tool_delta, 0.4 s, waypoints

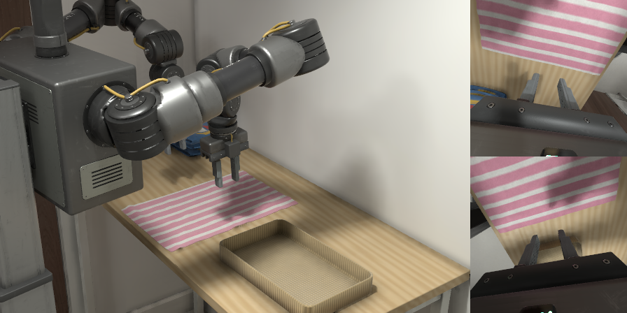R -21 722 1487, 6 100 4, 82 -8 57, 38. L -166 724 1691, 6 100 5, -81 8 -58, 38. Base. Camera 867, 0 41 91, 100 0 0

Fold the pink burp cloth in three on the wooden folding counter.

R501363579507500497500 L507639579493500498500 B500500500
